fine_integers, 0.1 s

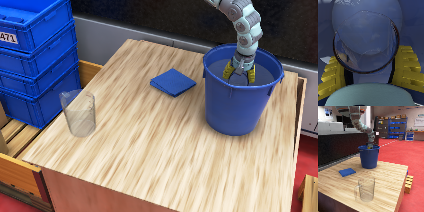R 17 193 756, -7 -13 -99, 82 -57 2, 60. Camera 668 974 1444, -30 -70 -65, -93 38 2
1732,19322,75619,27037,14128,-1812,6044

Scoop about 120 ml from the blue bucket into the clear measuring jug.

1732,19321,75719,27036,14126,-1818,5062
